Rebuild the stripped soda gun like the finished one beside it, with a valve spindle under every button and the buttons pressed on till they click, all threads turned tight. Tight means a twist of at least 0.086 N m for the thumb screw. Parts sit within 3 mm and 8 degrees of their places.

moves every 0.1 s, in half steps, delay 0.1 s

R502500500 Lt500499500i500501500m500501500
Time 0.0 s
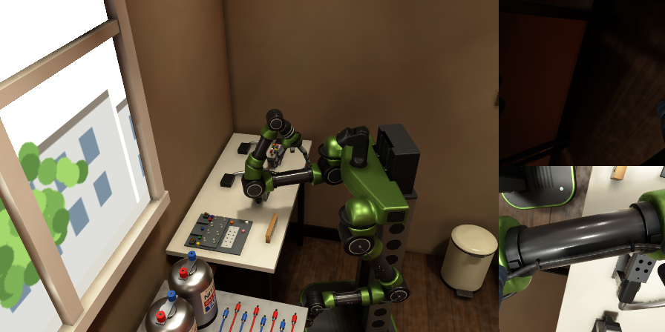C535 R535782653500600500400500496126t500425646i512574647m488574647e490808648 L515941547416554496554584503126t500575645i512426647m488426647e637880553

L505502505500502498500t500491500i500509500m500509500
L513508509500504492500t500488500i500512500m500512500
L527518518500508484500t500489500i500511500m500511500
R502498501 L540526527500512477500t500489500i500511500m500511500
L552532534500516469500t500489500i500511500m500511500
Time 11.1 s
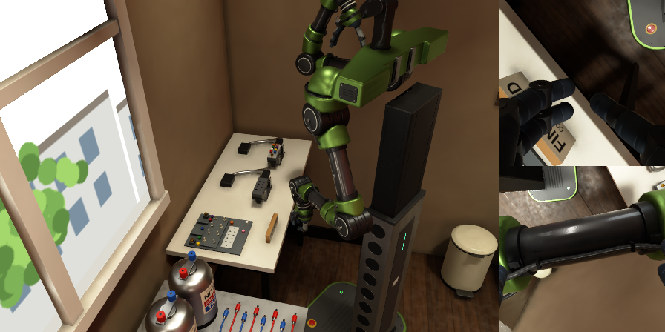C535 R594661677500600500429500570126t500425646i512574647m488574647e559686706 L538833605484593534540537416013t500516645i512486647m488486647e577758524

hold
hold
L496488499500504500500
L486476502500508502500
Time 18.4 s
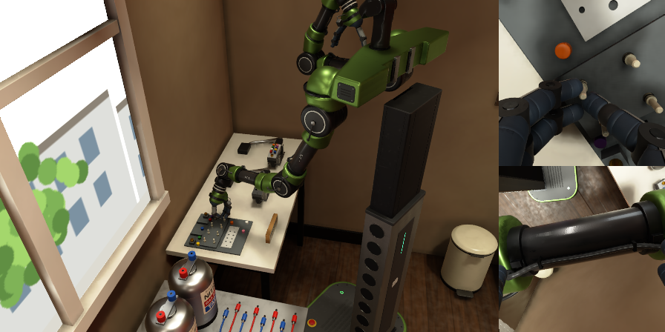C535 R594660677500600500429500571126t500425646i512574647m488574647e561686707 L452842635509600500421507439000t500509645i512492647m488495646e527764592

L535438530500504500500t500495498
L553430546500506500500i500507497m500502499
L571428560500508500500
L580430570500508500500t500496499
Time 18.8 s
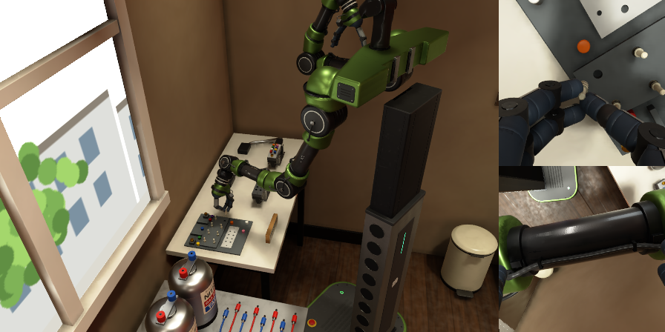C535 R594660677500600500429500571126t500425646i512574647m488574647e561686706 L457833639508600500420507441000t500507644i512492647m488497645e530765592

L588438577500508498500
L591450582500508498500
L596464585500508498500
L596476587500508500500
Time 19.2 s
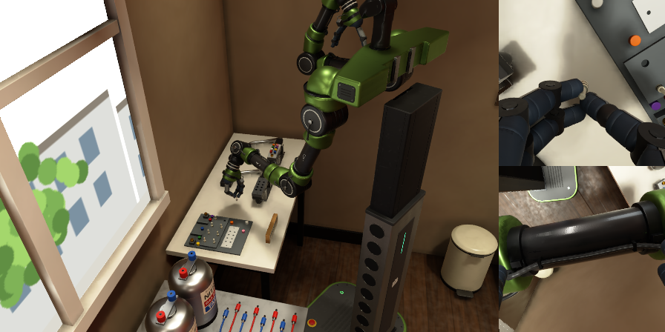C535 R595660677500600500429500571126t500425646i512574647m488574647e561686706 L470823652508600499417506444000t500507645i512492647m488497645e535766594

L593488582500508500500
L585494573
L569502559501506498500
L547512540
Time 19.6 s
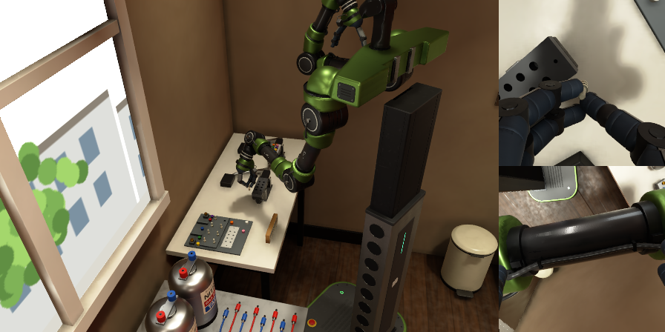C535 R594660677500600500429500571126t500425646i512574647m488574647e561686706 L485820666508600499415506448000t500507645i512492647m488497645e538765600

L528516522
L513512509
L505506503500500500500
hold
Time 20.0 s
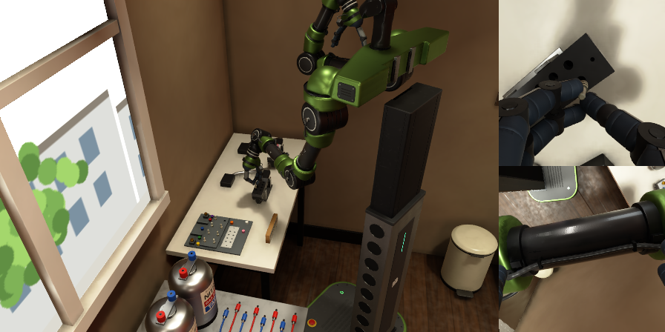C535 R595661677500600500429500571126t500425646i512574647m488574647e561686706 L491822671509600499414507449000t500507645i512492647m488497645e539764602

hold
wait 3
L501498496
hold
hold
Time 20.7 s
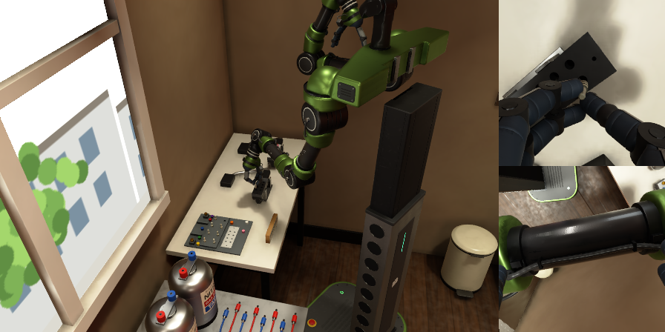C535 R595660677500600500429500571126t500425646i512574647m488574647e561686707 L491822672509600499414507449000t500507645i512492647m488497645e539764603

hold
hold
L501506498
L504512499
L504514499
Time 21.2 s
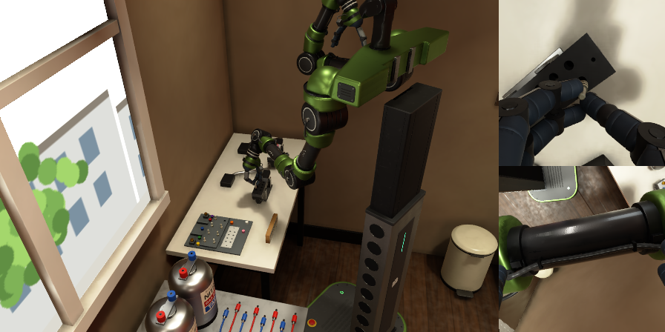C535 R595660677500600500429500571126t500425646i512574647m488574647e561686707 L491823671509600499414507449000t500507645i512492647m488497645e539764603

L502510500
L502508500
L502508500
L501508498
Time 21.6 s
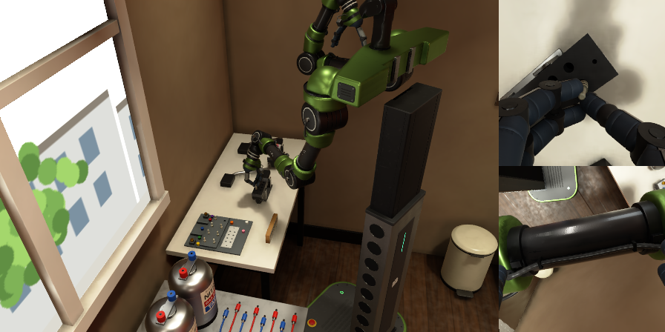C535 R595660677500600500429500571126t500425646i512574647m488574647e561686707 L492825671509600498414507450000t500507645i512492647m488497645e539764603

L501508498
hold
hold
hold
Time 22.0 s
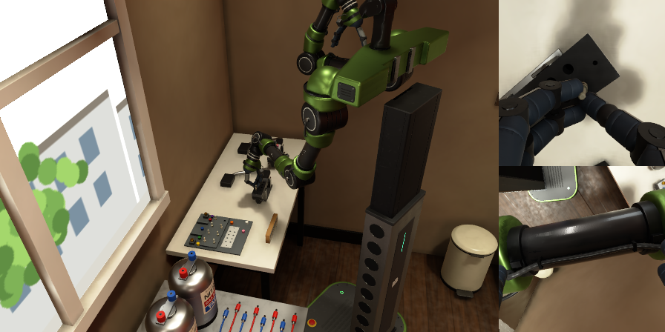C535 R595660677500600500429500571126t500425646i512574647m488574647e561686707 L492826671509600498414507449000t500507645i512492647m488497645e539764603

hold
L501510498
L501520498t500497499i500506498
L501518498t500499500i500502499m500501500
Lt500501500i500499500m500499500
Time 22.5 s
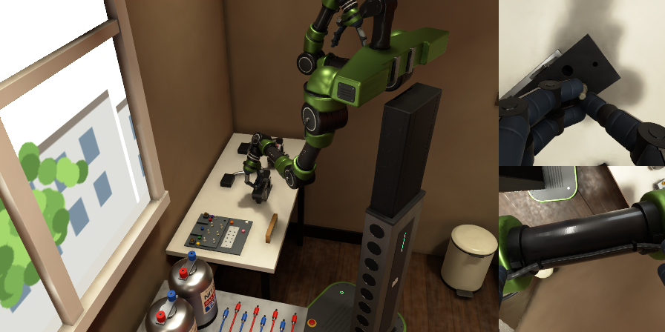C535 R595660677500600500429500571126t500425646i512574647m488574647e561686707 L492828671509600498414507449000t500507645i512492647m488497645e539764603

Lt500502500i500498500m500498500
Lt500504500i500497500m500496500
L501500498t500505500i500496500m500495500
Lt500506500i500495499m500492501
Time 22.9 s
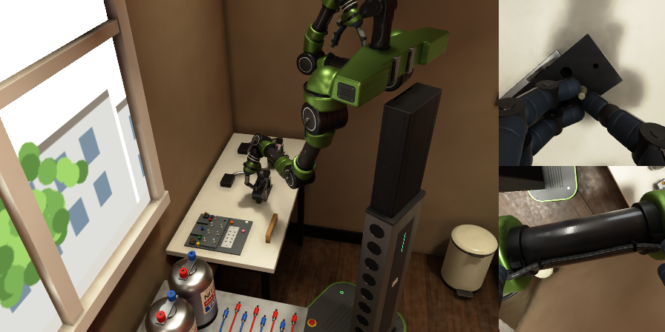C535 R595661677500600500429500571126t500425646i512574647m488574647e561686707 L492829671509600498414507449000t500509645i512490647m488495645e539764603

Lm500493501
hold
Li500499500m500497501
L500496498
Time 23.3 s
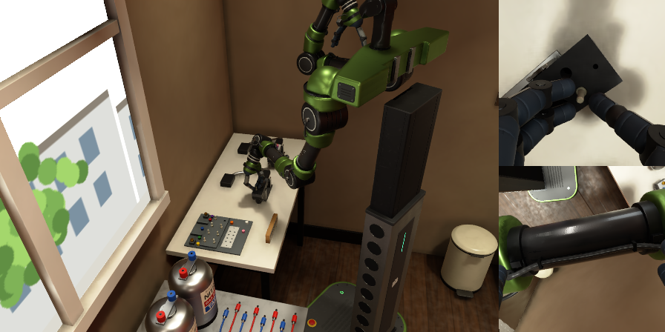C535 R595660677500600500429500571126t500425646i512574647m488574647e561686706 L492829671509600499414507449011t500515645i512486646m488488646e539764603

L500482498
L495466495m500499500
L479460483
L459462469
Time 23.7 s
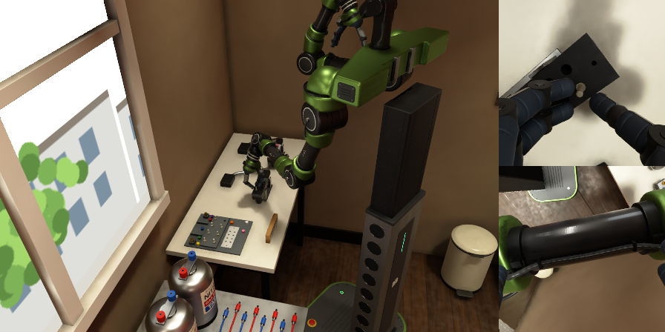C535 R595660677500600500429500571126t500425646i512574647m488574647e561686707 L491827671509600499414507449012t500515645i512485646m488486647e539764603

L432474451500498500500
L409486436
L393498428
L388506423500498500500
